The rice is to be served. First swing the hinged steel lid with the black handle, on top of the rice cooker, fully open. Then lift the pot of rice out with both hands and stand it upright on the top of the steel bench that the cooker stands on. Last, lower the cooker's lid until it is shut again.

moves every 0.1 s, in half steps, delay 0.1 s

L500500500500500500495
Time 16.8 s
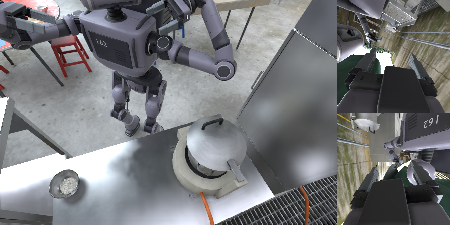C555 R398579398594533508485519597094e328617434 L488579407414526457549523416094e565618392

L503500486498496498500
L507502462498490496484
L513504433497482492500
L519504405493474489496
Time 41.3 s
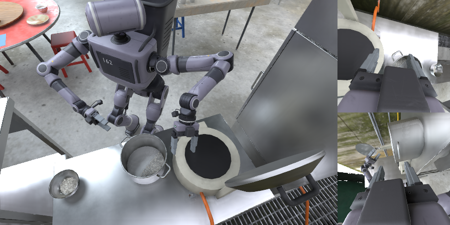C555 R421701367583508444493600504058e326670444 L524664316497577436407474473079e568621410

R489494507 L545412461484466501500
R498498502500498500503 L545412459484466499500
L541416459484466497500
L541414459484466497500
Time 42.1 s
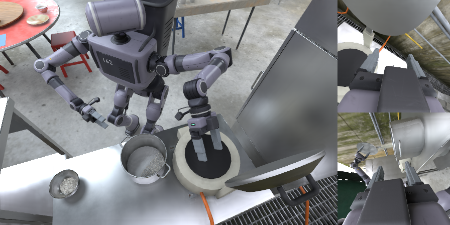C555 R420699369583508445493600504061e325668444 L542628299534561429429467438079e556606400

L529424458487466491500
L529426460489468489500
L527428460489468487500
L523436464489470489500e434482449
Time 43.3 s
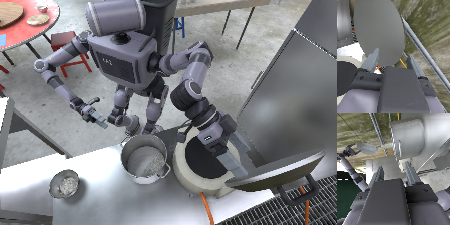C555 R419699369583508445493600504061e325668444 L552602284568545442454464418079e532596383

L543526467
L542528469500498500487
L527522494498494502500
L506516525496490506472
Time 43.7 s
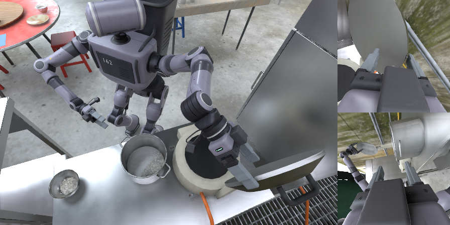C555 R419699369583508445493600504061e325668444 L560607278569545443456465418079e533600379

L480508559493484512500
L466510584491478515470
L463520594489474517500e535486547
L463528590485474519500e535494541
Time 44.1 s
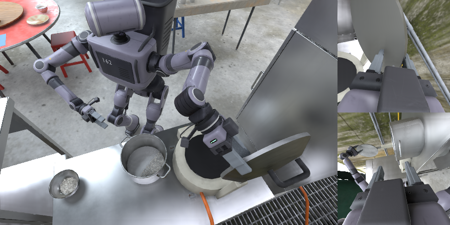C555 R419699369583508445494600504061e325668444 L553608291571547448468456416052e538596388

L462532583481474519500
L464536576481476517500
L467540570479476516500
L469544564477476516500
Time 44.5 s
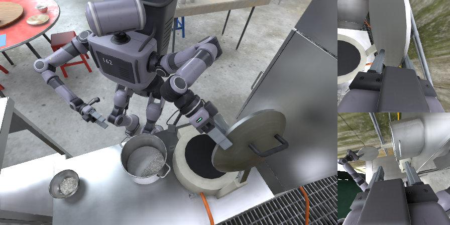C555 R419699369583508445493600504061e325668444 L546614308574548453488441420051e544596394

L472548558477478514500
L472550554477478514500
L474552548477480514500e505500510
L477554546475480516503e501496510
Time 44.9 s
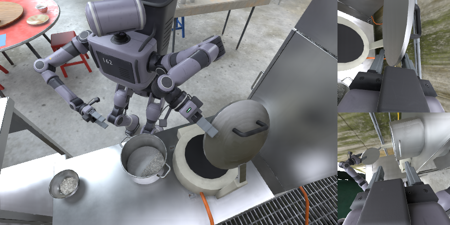C555 R420699369583508445493600504061e325668444 L539624320576548456507427432051e547597397

L481554541475480514500e502496506
L485558537475480514508e496494504
L490560531477480514500e498498500
L492560529475480516518e502508494
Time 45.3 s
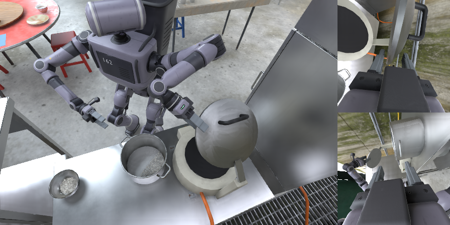C555 R419699368583508445493600504061e325668444 L536636328577548458524418449058e547596398

L496562524475480516500e498502494
L501562518477482516506e496500494
L503556514477484514500
L505556512479484514503
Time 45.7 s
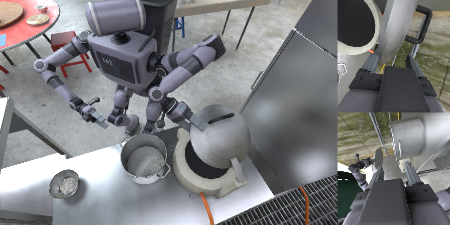C555 R419699369583508445493600504061e325668444 L535649333577550460539414468075e547597396

L505554508481484515500
L504552506483486515500e505514486
L504546504485490513500e503510490
L506540502487492509500
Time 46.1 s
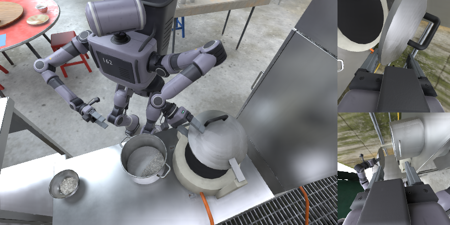C555 R419699369583508445493600504061e325668444 L536661335576553461551415485079e549601393

L506536500489492509500
L504532500491492509500
L502532500493494508500
L498530502494496504500
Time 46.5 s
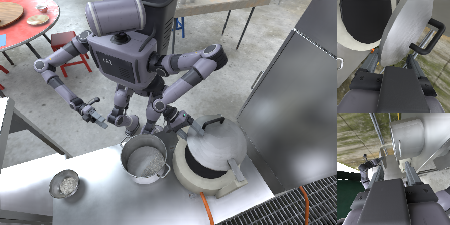C555 R419699369583508445493600504061e325668444 L537668335574555461557418494078e550605391

L479508510
L456482519500500502503
L434466519500500500503
L423466514500500500503
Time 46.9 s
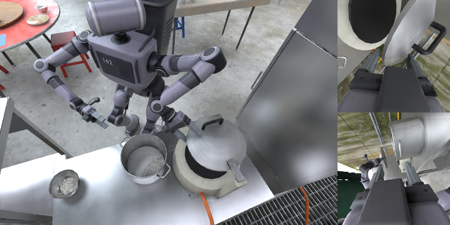C555 R420699369583508445493600504061e325668444 L531668338574555461559419496078e545602388

L429474507502500500503
L446484500
L472492498
hold
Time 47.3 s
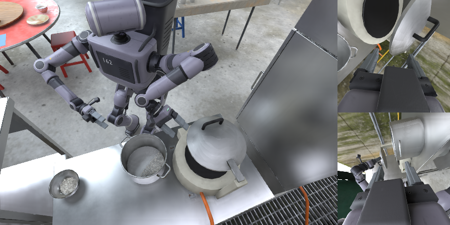C555 R420699369583508445493600504061e325668444 L518663339574555461558419496081e535597383

L500500500
hold
hold
hold
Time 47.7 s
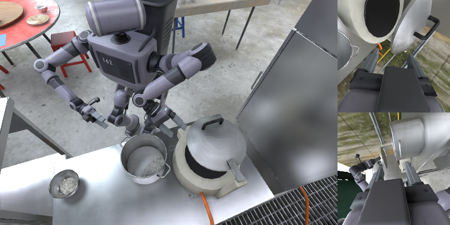C555 R419699369583508445493600504061e325668444 L517663339574555461559419496081e535597383

hold
hold
hold
hold
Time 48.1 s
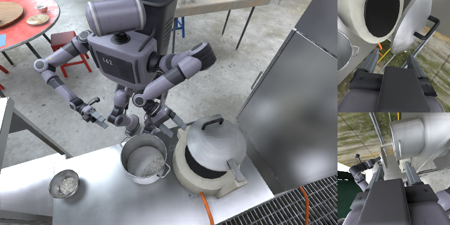C555 R419699369583508445493600504061e325668444 L517663339574555461559419496081e535597383

done
